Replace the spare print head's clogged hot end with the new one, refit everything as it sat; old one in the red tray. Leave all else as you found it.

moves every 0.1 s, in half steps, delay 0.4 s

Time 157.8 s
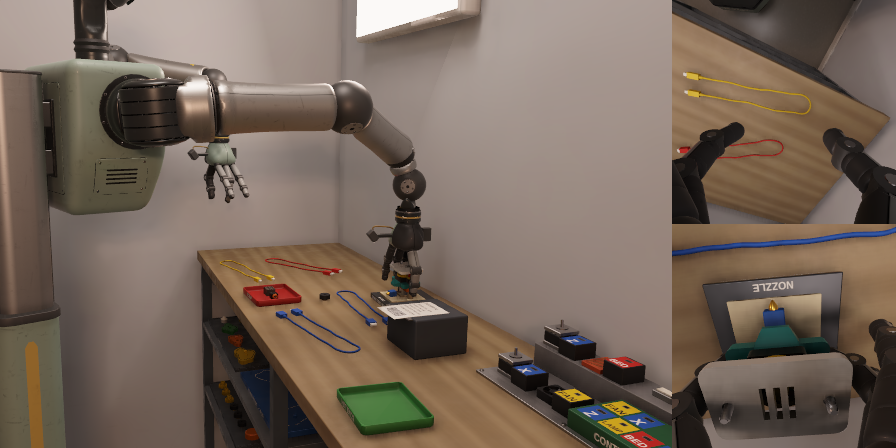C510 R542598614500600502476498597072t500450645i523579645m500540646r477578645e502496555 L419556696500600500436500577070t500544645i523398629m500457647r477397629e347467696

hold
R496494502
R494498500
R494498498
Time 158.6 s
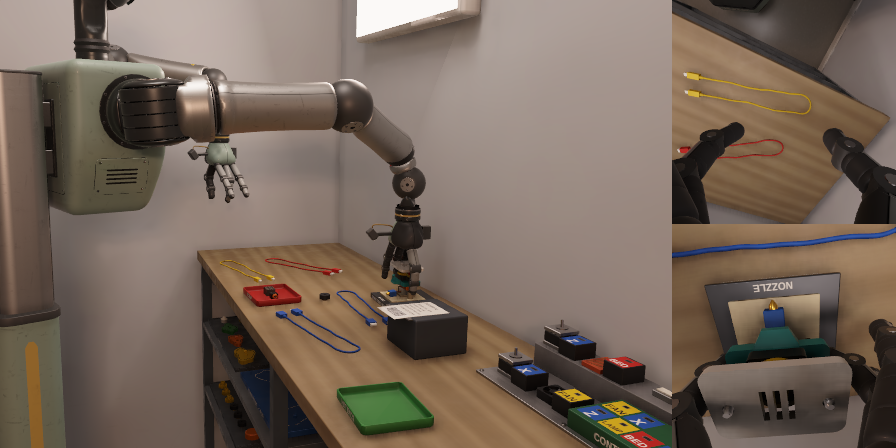C510 R542597614500600502476498597072t500450645i523579645m500540646r477578645e502495555 L419556696500600500436500577070t500544645i523398629m500457647r477397629e347467696

R498500500
R496500498
R496498498
hold
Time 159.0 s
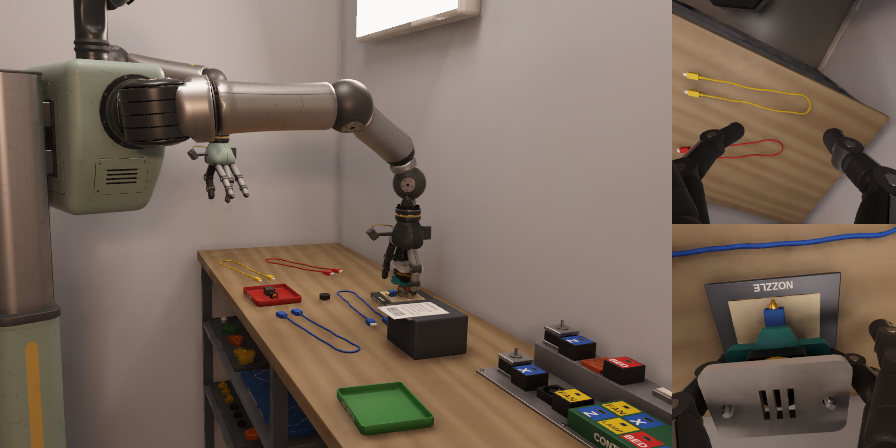C510 R542597614500600502476498597072t500450645i523579645m500540646r477578645e502496555 L419556696500600500436500577070t500544645i523398629m500457647r477397629e347467696

hold
hold
R498500500
hold
R498502498
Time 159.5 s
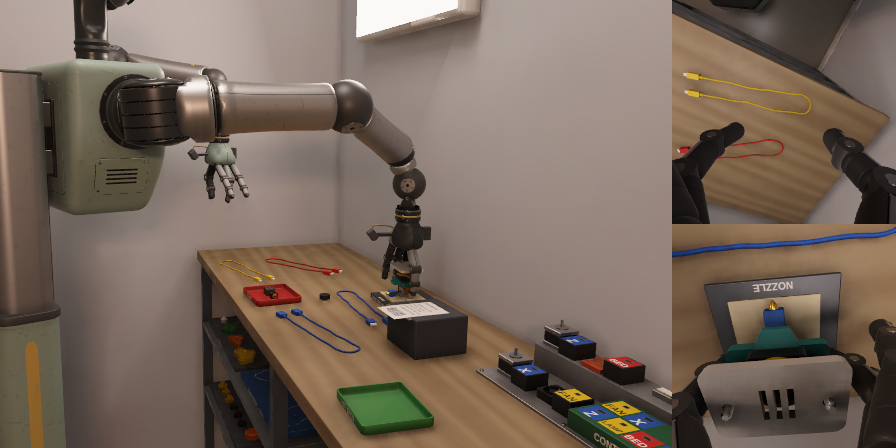C510 R542597614500600502476498597072t500450645i523579645m500540646r477578645e502496555 L419556696500600500436500577070t500544645i523398629m500457647r477397629e347467696

R498504498
R498506500
hold
R498498498
Ri500499500m500484498
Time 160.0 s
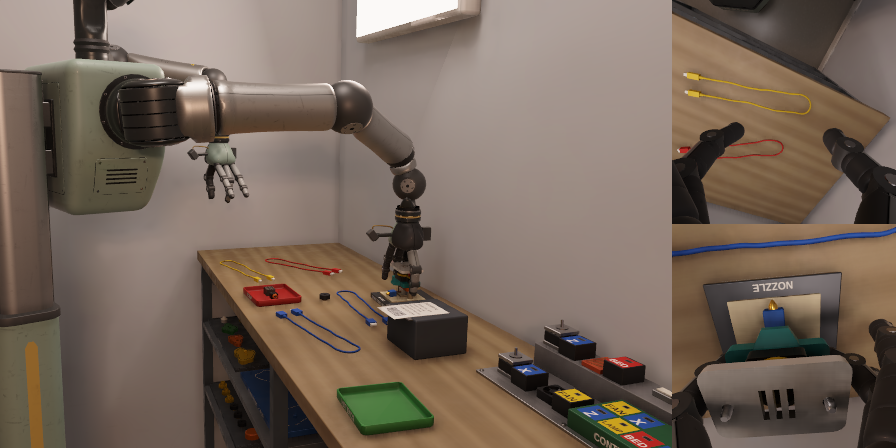C510 R542598614500600502476498597072t500450645i523579645m500540646r477578645e502496555 L419556696500600500436500577070t500544645i523398629m500457647r477397629e347467696

hold
hold
hold
hold
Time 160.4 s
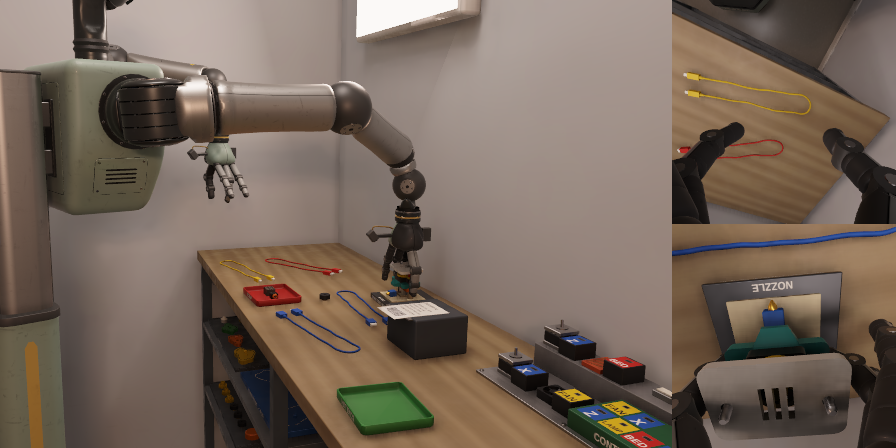C510 R542598614500600502476498597072t500450645i523578645m500540646r477578645e502496556 L419556696500600500436500577070t500544645i523398629m500457647r477397629e347467696

R496494498
R496488498
R498490500
R496496502
R494498500
